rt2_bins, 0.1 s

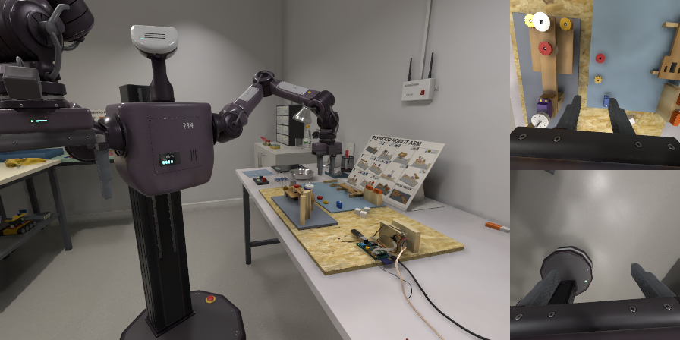R 425 -323 298, 0 0 -100, 0 -100 0, 110. L 310 543 158, 0 0 -100, 50 87 -1, 41. Base. Camera 847 -339 410, -72 66 -23, 68 73 -3

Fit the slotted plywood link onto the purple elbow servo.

0 128 128 128 128 128 128 0 127 146 124 128 128 128 160 128 128 128
